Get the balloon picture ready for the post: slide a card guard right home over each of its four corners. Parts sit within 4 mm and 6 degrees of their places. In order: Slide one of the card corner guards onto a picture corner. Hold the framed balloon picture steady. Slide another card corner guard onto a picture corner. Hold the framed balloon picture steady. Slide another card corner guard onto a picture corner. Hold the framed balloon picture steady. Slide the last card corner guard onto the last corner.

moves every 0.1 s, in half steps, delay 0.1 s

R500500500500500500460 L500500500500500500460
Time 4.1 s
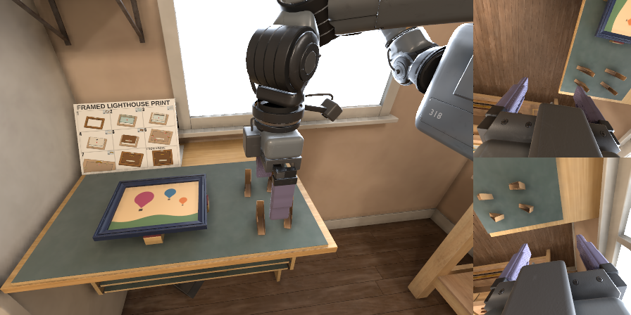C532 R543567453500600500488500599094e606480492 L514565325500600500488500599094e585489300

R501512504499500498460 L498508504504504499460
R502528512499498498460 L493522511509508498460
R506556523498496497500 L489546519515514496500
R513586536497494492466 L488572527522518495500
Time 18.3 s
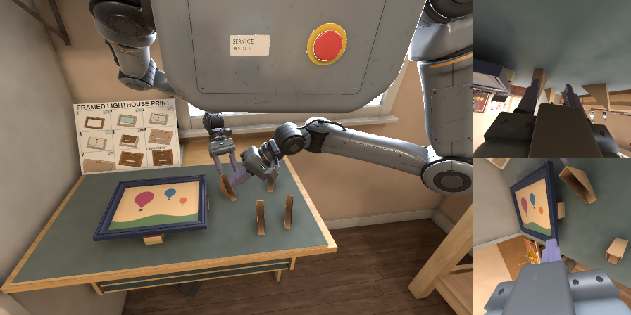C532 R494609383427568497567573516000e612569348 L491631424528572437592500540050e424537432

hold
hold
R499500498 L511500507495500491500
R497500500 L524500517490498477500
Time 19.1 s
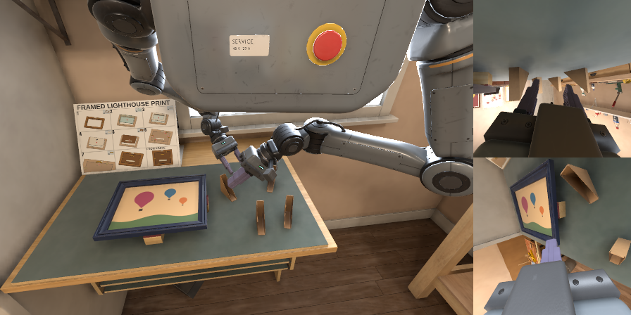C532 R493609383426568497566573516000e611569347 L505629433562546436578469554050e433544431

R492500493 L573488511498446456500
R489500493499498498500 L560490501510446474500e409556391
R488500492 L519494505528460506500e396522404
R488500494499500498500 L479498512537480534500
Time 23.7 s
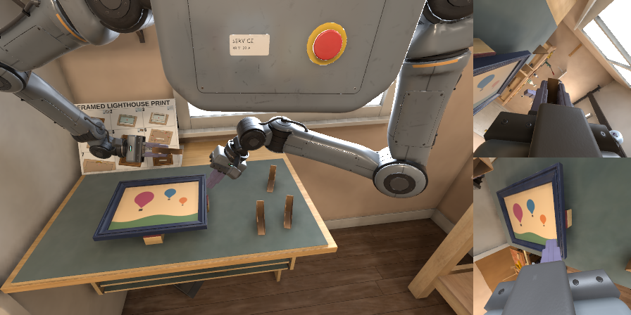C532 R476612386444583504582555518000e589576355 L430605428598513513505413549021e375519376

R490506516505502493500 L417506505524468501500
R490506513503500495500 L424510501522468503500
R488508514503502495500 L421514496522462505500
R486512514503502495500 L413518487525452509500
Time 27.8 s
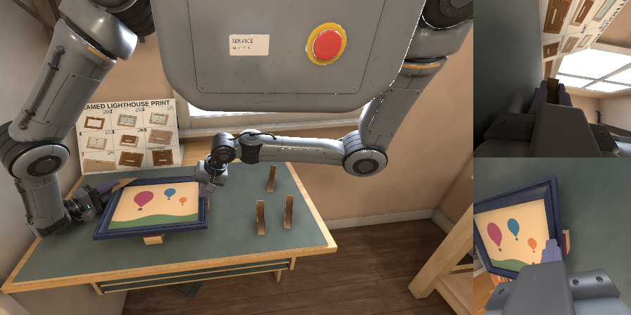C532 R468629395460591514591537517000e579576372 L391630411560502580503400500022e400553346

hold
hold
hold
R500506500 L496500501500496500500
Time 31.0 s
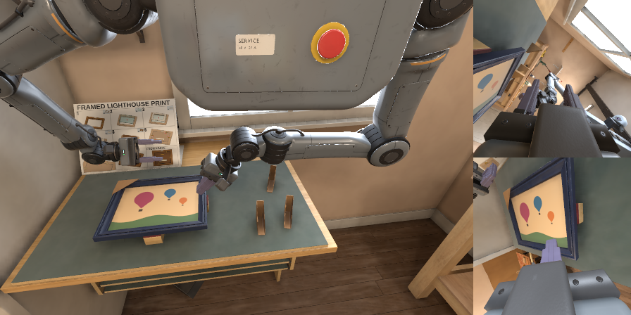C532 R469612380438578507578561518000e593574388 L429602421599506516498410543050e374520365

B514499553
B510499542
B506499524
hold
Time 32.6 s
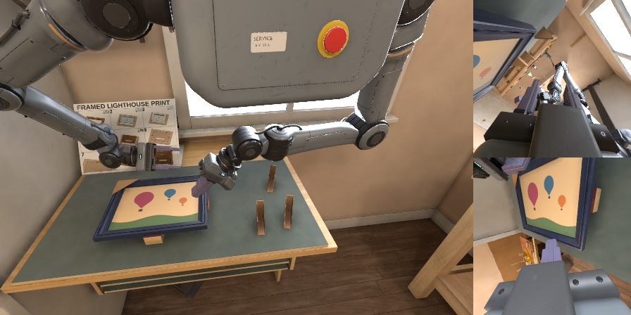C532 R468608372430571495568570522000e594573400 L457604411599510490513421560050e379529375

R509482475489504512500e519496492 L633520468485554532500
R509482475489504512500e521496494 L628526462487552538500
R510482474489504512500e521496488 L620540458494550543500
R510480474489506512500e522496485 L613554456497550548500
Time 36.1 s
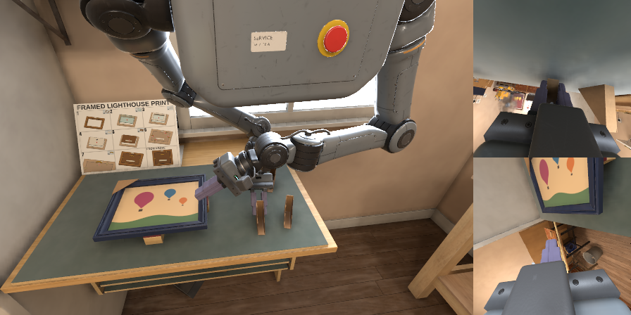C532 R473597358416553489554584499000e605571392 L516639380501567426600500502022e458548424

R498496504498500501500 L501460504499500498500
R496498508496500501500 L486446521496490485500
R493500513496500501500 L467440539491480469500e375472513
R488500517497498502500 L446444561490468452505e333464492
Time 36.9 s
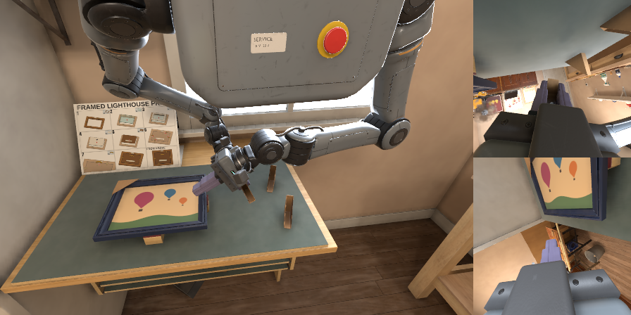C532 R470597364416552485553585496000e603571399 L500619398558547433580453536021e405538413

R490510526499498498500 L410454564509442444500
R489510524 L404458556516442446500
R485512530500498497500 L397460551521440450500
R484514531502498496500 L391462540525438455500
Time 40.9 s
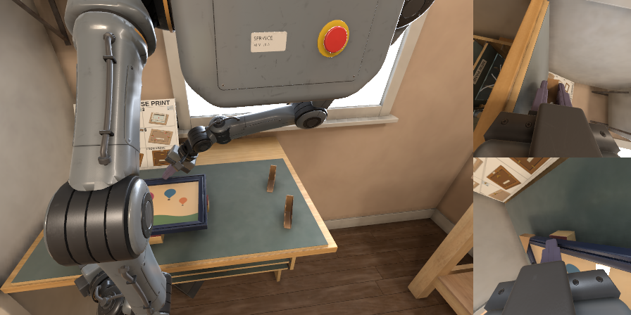C532 R431628419432573504573568505000e555566420 L395632344424508564494400505021e461551299

L505492509502502506500
L507490512503502508500
L508492517505502506500
L510496523
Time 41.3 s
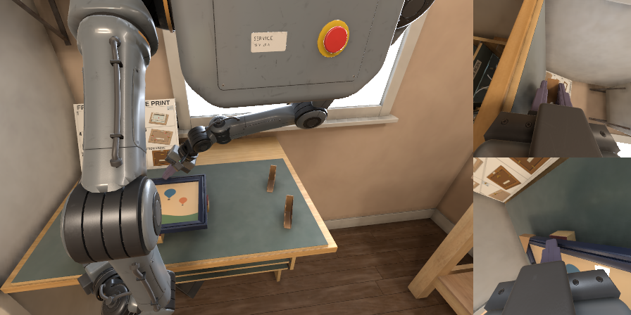C532 R431628419432573504573568505000e555566420 L396631346423504564499400504022e463552301

L513496526
L514498527
L513498526
L511498524
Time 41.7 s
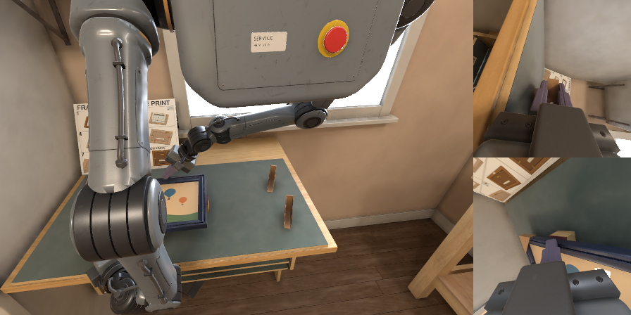C532 R431628419432573504573568505000e555566420 L399631351424503565499400503022e463553302

L509500521
L508498519
L505498516
L502500512
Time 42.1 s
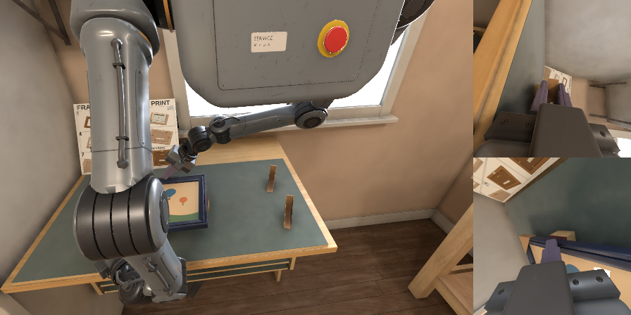C532 R431628419432573504573568505000e555566420 L401630354424502564500400503021e464553302

L502500512
hold
hold
L503500510500502500529
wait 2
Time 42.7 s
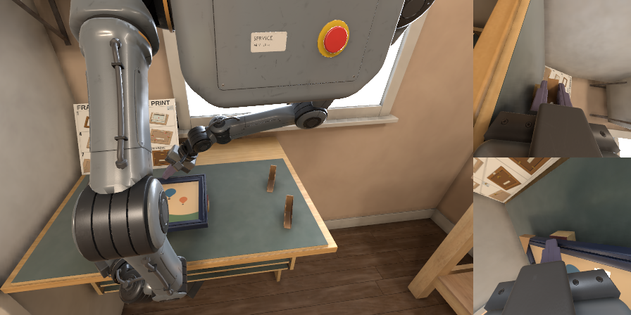C532 R431628419432573504573568505000e555566420 L401631355424502564500400504021e464553302

hold
hold
hold
hold
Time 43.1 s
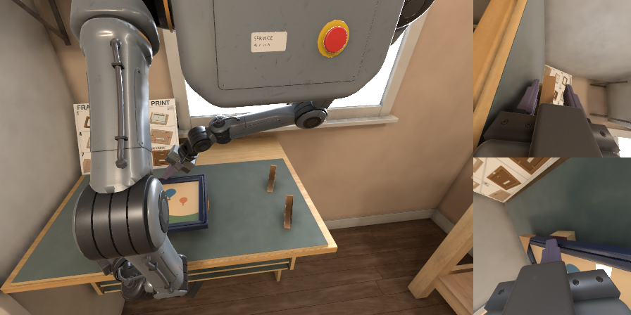C532 R431628419432573504573568505000e555566420 L401631356424502565500400503050e463553302

hold
R500508500 L505502491
R500504500 L513504477
R500500500 L524502469500498500500
R499496498 L532496467
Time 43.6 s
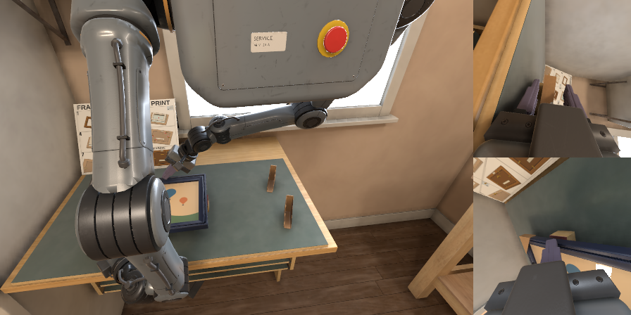C532 R431628419432573504573568505000e555566420 L403631353424502565500400503050e466553302

R508474497504498499500 L534472473501504502495
R521442494513492497500e527494524 L526434485502510503500
R541432491513490500540e550494531 L508420517506526511500
R563444489506492508540e578500525 L488436558507548522500
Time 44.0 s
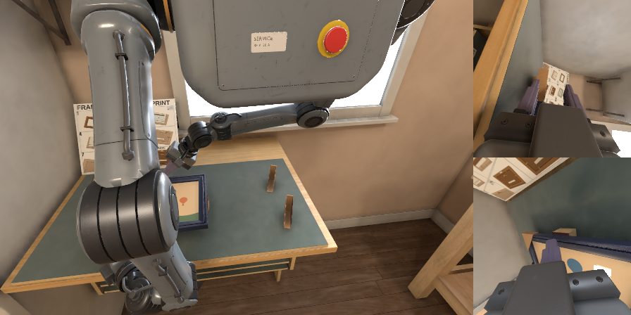C532 R434620418432573506573567512000e561565424 L410622349427501569501400502050e465544294

R578458486502494512540e596502515 L477446587508564529495
R583468485497494510540e596498508 L478444591508570529500
R580478482493494508540e592494504 L483444588506572531495
R583488483491494505540e588490502 L487450590504572530500
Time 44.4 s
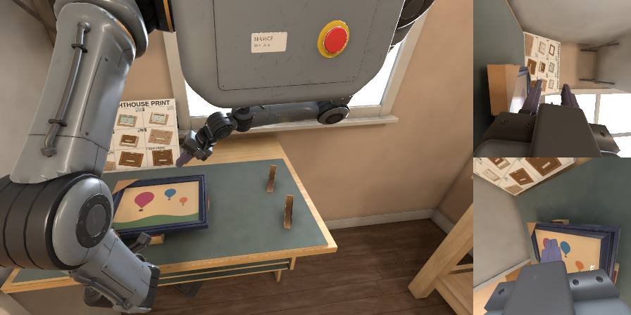C532 R451611415427569502568572515013e582565426 L405609366469485594521403491036e438542294

R589498483488492502530e587486500 L492462590500570528495
R592506484484492500500e587480500 L497478589494570528500
R598514481479492496500e582474501 L501496586486568527495
R600520482475490491500 L504512576477564526500
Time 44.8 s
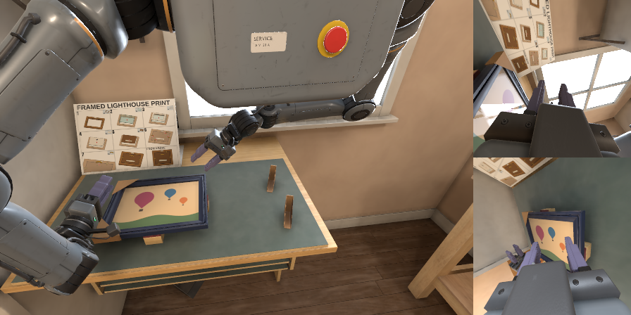C532 R471611411427568492567574512051e601560426 L404602386525486596533408478026e403533307

R606528480472488487500 L504526560468560528495
R619534477465490479500 L506536546460554529500
R629536477460490473500e552458515 L502544529451546531495
R632538477458490467500e539460520 L497546510446534535500
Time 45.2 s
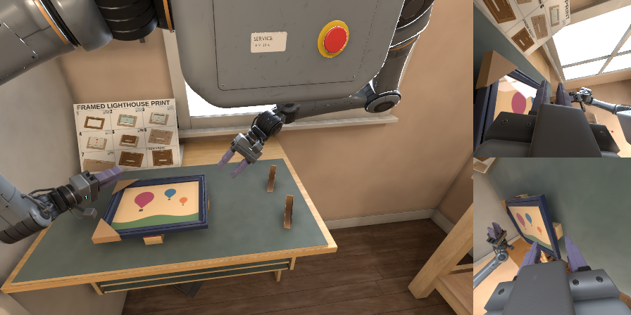C532 R496617406437572470575566500051e615552428 L406608399563518576544411485016e377514333

R634540476456492461500e525468519 L490544487441524539495
R630540471454494455500 L481540466438514544500
R620540468454496452500 L472534456440504547497
R606542467455498449500 L466524448446498548500
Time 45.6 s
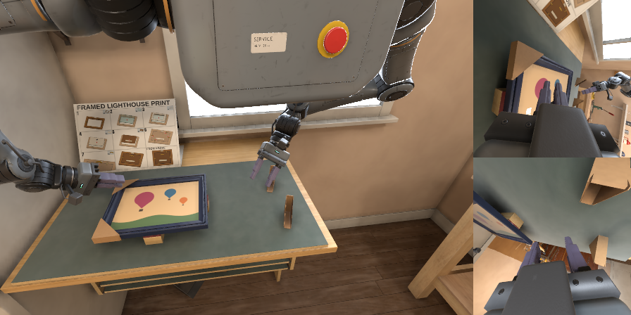C532 R524625400461573443591539486051e619547430 L403617395559566547568428514005e369491355

R586536467460498453500 L466514448455496543497
R559526474472498461500 L471504460468496533500
R534516481483500472500 L480500475481496521500
R513508490492500486500e480500513 L491500489492498509500
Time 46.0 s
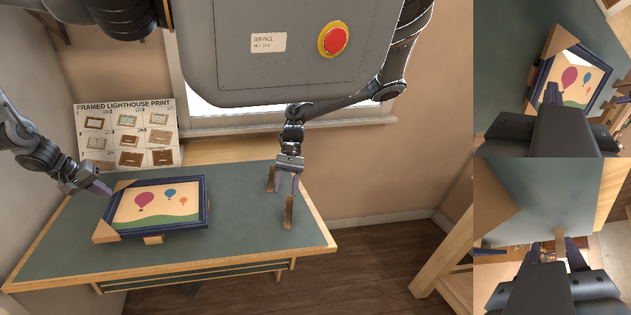C532 R541632394483564425598504481051e614550432 L396620385535590525584458533000e370480366

R505504496e488494514 L500502497497500502500
R501500502499500498500
L500500500
hold
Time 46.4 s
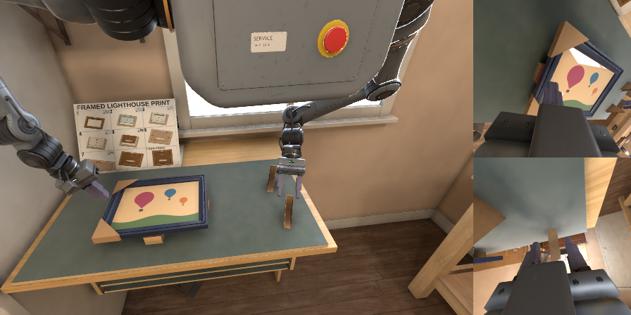C532 R542632393485563424598500481051e612549434 L396620384533592523585461535000e370480366

hold
R498510488500500500494 L500500503
R496522475500500500484
R494526464
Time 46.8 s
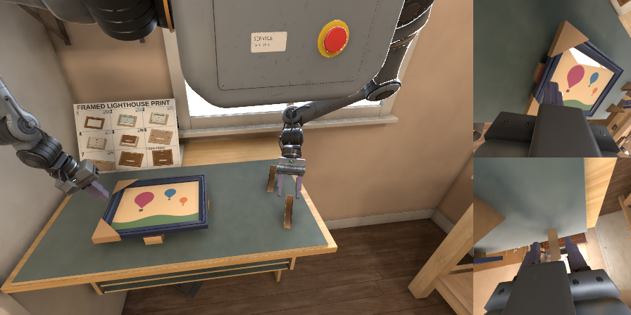C532 R542634392485563424598500481051e612550433 L395620384533592523585461535000e370480366

R494526467500500500481
R497520477
R498510488
R499504496 L500500500
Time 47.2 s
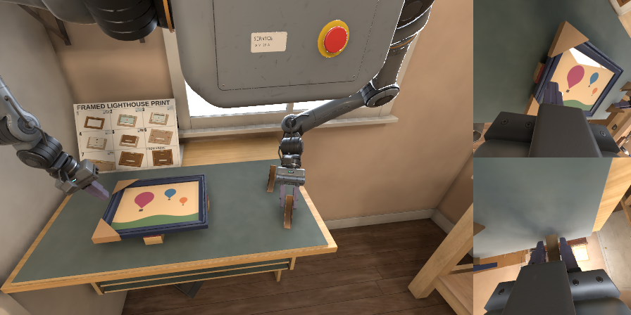C532 R541639385485563423598500481032e610553430 L395620384533592523585461535000e370480366

hold
hold
R500500500500500500489
hold
hold
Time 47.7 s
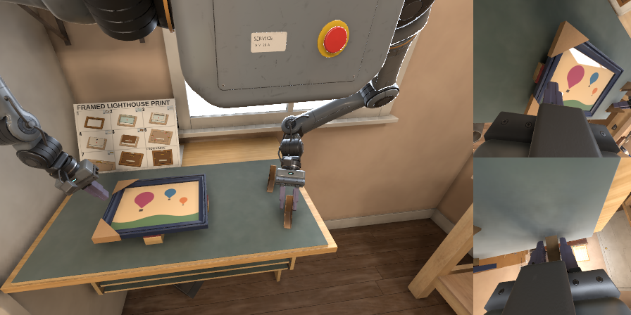C532 R541639385485563423598500481032e610553430 L395620384533592523585461535000e370480366

hold
hold
hold
R500482503500500500495 L504502505
R499464506 L507502509
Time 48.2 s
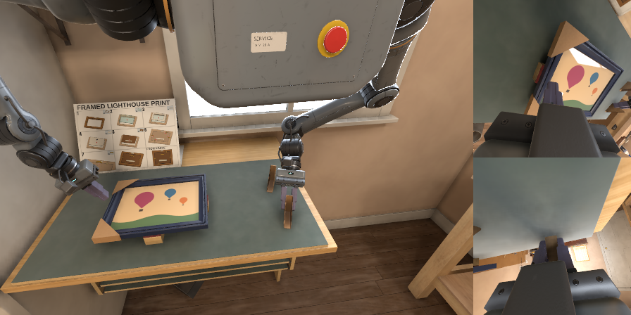C532 R541638385485563423598500481022e611553431 L396620384533592523585461535000e370480366

R494454515507502515500 L508502507
R483452521516508533500
R464460531528518544500
R444468542538528551505
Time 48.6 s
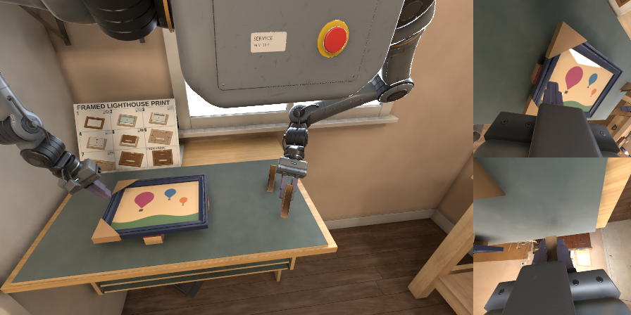C532 R536628390467567433594523476022e623546427 L397621385533592523585461535000e370481366

R427474553544538549500
R419476562544546546500e555482441
R414476568544548542500
R413474571544550539500
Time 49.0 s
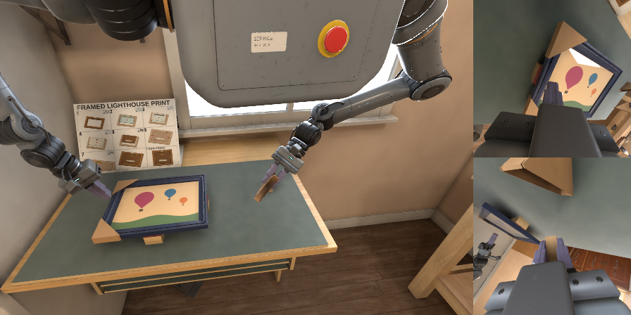C532 R519622403429564472570562465021e635543415 L397621385533592523585461535000e370481366

R415474573544552539500
R418478573544552539500
R418484577544552539500
R420494579545550538500e422584437 L498502501498498501500
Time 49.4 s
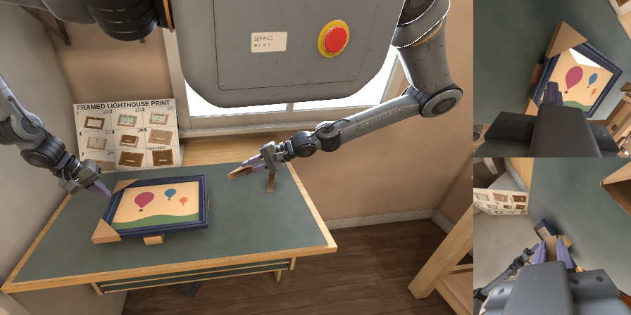C532 R501617419411541521534589469021e630554401 L397621385533592523585461535000e370481366

R422524572547542534500 L501514502495486507500
R425554560545532528500 L504528505490476510500
R438562528531520516500 L502538503489480509500
R454558503516510508500 L501542502494490505500
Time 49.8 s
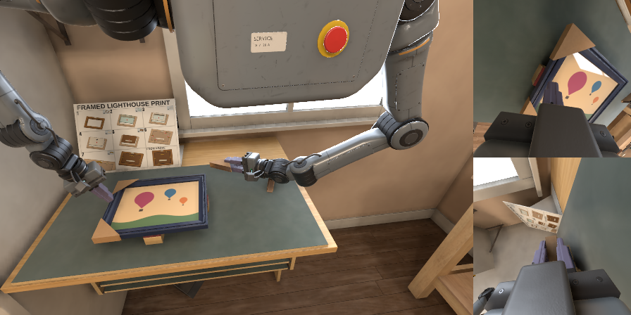C532 R485626432414512550510599493021e606571390 L397626386525595521582468547000e369486361

R471542490 L502532499e501538459
R482522486 L502516499
R489508493 L500510500
hold
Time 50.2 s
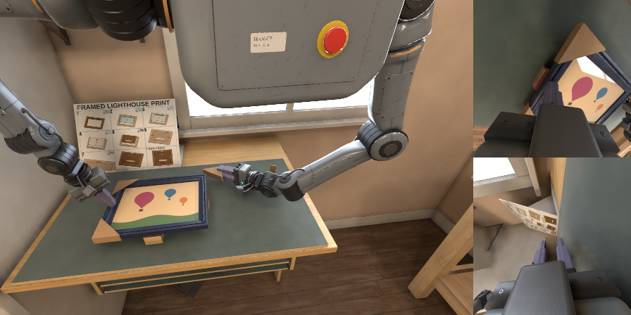C532 R480631430415510552508600495021e597574387 L397629386524595521582469549000e369490356

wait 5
R503500500
hold
hold
R499500496
R495500491
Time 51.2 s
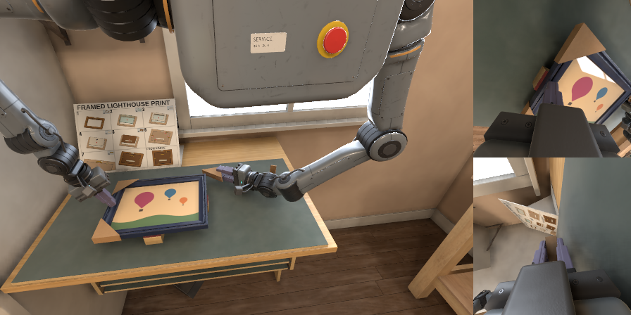C532 R481632429415510552509600495021e597574387 L397629386524595521582469549000e369490357

R491500492
R489500493
R491498492501500502500
R494496492504500505500
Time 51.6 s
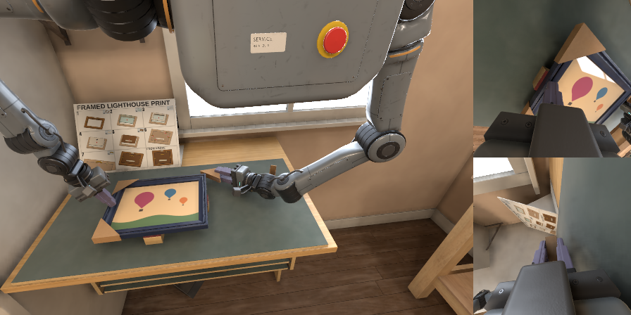C532 R478632428415510552508600495021e595575386 L397629386524595521582469549000e369490357

R496496495505500506500
R493492495505500506500
R488490492505498506500
R484490490503498508500
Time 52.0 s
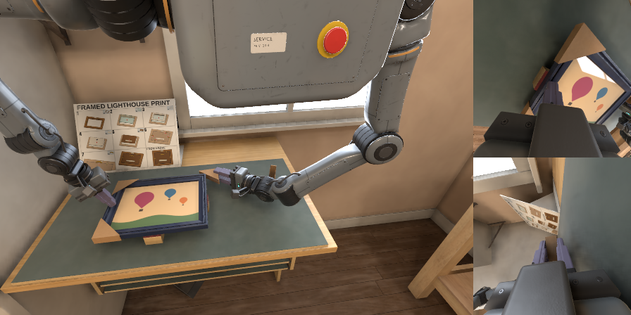C532 R478631427415505553506600499021e593575385 L397629386524595520582469549000e369489357

R475492484
R471494482501496504500
R467496480
R469498481
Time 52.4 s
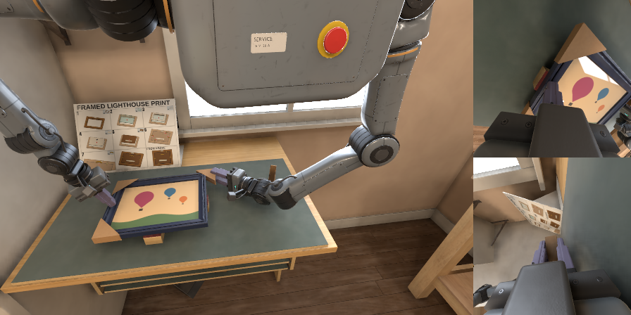C532 R474631424415502553503600501022e589576383 L397629386524595520582469549000e369490357

R474496483e476502499
R480498488
R481498489
R484498490
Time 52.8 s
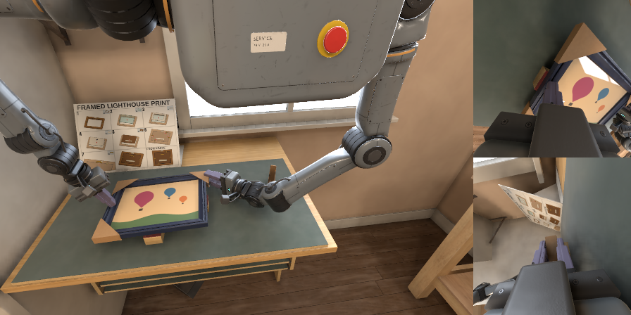C532 R469631421415502552503600501021e584577382 L397629386524595520582469549000e369490357

R488498492
hold
hold
R495496497500500500529
hold
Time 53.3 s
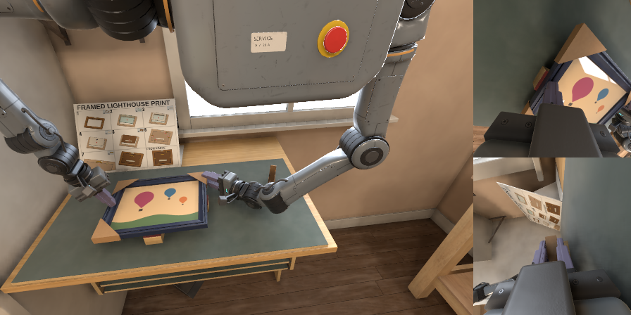C532 R467631421415502552503600501021e583577382 L397629386524595520582469549000e369489357

hold
hold
hold
hold
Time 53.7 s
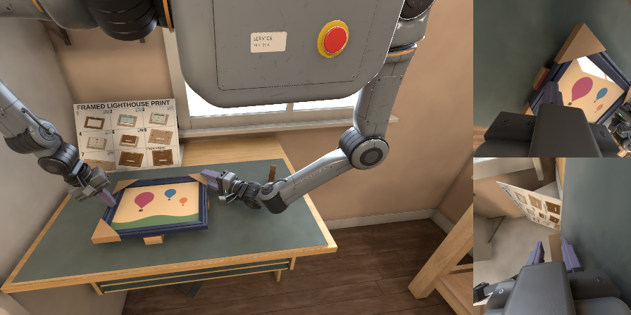C532 R466630420415502552503600500050e583577381 L397629386524595520582469549000e369490356

R506502501
R520504497
R537506491
R544498481
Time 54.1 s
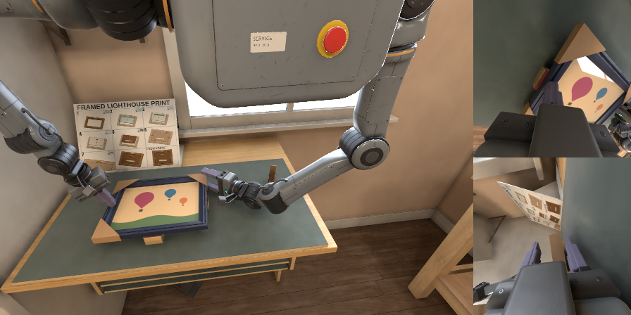C532 R469631419415502552503600501050e586576381 L397629386524595520582469549000e369490356

R544484475498500501500
R540450486496492501500
R533422507489480499500e601472563
R524426540479458493500
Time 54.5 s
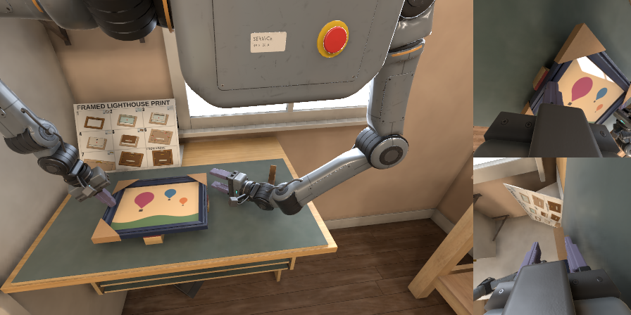C532 R478623416413504548503600498050e602573386 L397629386524595521582469549000e369490356

R517446560470440488500
R520470573464438480500
R526492571462440471500
R544516572461444464500
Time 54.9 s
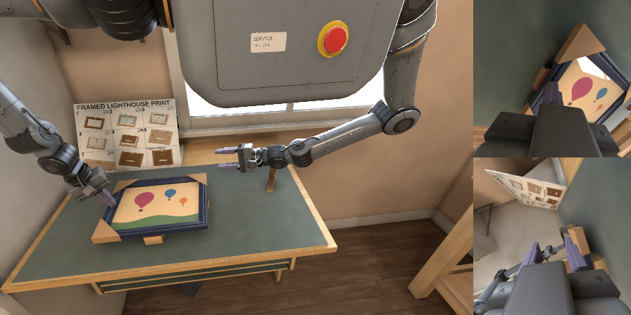C532 R482613429402521506519596478050e616558417 L397629386524595520582469549000e369490356

R567534572459448458500e475428627
R589544557456454451500e461430612
R604546545457460442500e449438597
R615548523460466437500e442446582
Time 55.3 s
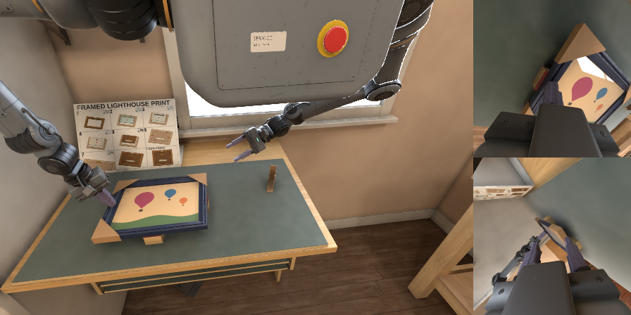C532 R498621442420546462558573466050e609544441 L397629386524595520582469549000e369490356

R620544507465470433500e437452568
R623538484467474432500e434464555
R615532468471478434500
R591522464477482445500
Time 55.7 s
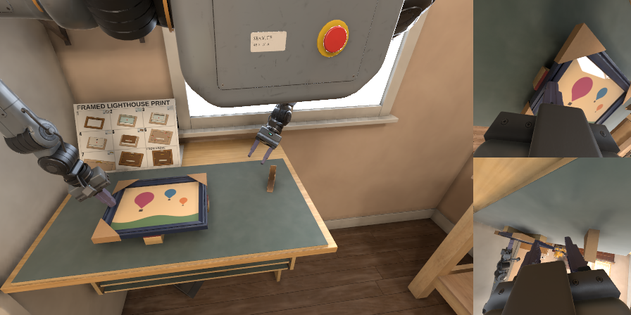C532 R524630441458563434591527468050e597536452 L397629386524595520582469549000e369490356

R561514467482486461500
R532506480490492477500
R514502492
hold
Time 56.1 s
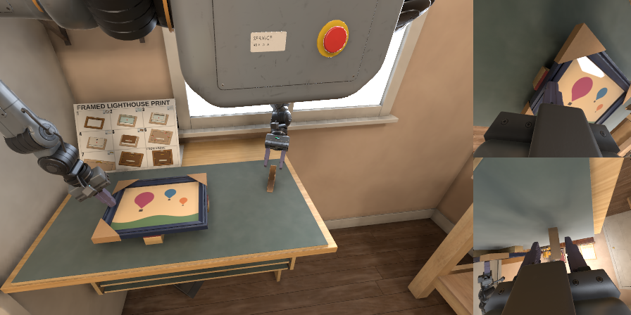C532 R535632435479563425597501474050e591536454 L397629386524595520582469549000e369490356

hold
R500500500
hold
R500502497499500498494
R498510488
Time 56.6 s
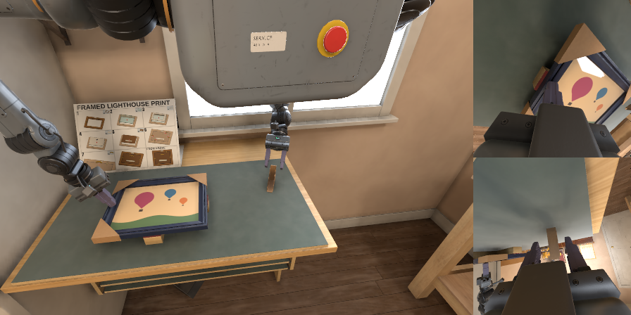C532 R535632435480563425597500474050e591536454 L397629386524595520582469549000e369490356

R497520477500500500484
R494526469
R492526468500500500481
R495520478
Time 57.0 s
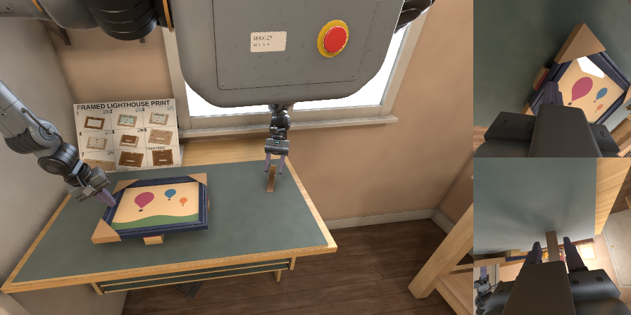C532 R534637430480563425597500474032e590540451 L397629386524595520582469549000e369490356

R498510488
R500504497
hold
hold
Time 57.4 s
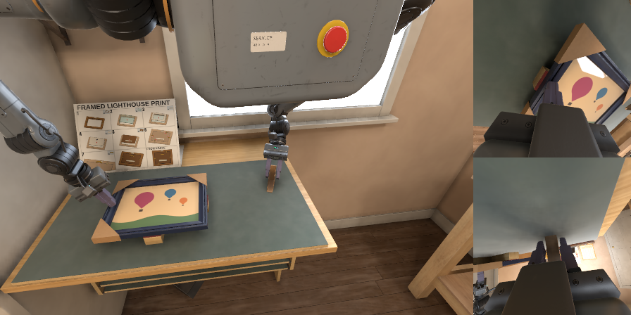C532 R533639427480563425597500474031e590541450 L397629386524595520582469549000e369490356

R503500500500500500489
hold
hold
hold
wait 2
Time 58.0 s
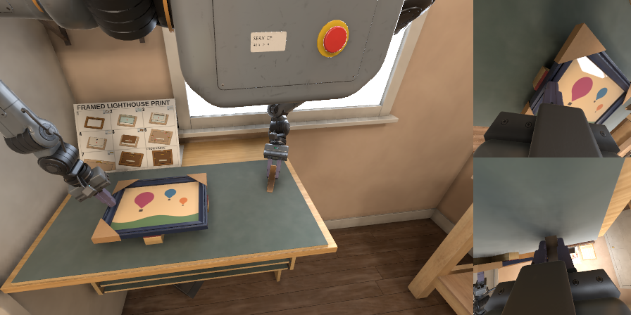C532 R533639427480563425597500474022e590541450 L397629386524595520582469549000e369490356

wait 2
R501480502502500499495
R501460504501500502500
R500448500507492515500e545470508
R497446490513482533500e558466505
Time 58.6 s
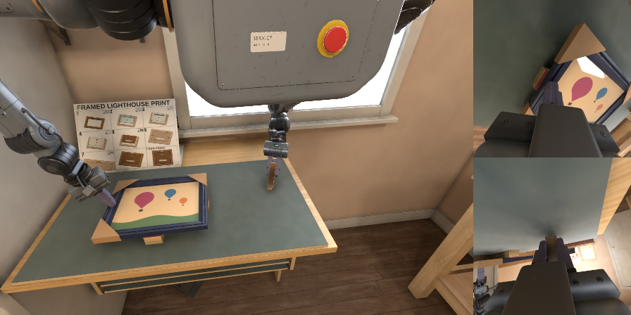C532 R533633428479563425597502475022e596537452 L397629386524595520582469549000e369490356

R495458481521472549505
R490474472524466560500
R488482469528464562500
R487482467531464562500
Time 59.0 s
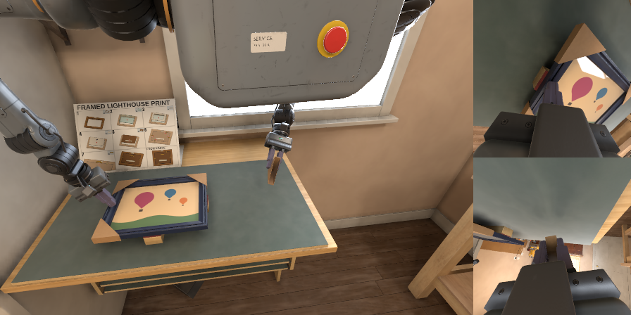C532 R531625423470566431591541500021e609533449 L397629386524595520582469549000e369490356

R488482466531464562500
R487484464533464561500
R486486463533464561500e535492483
R485488461534464560500
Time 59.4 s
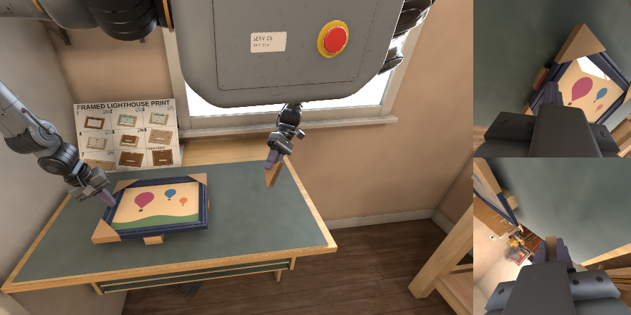C532 R528621415457565437558573537021e618531445 L397629386524595520582469549000e369490356

R485488461536464558500
R486488460536464558500
R483488460537466560500
R483490460539466559500
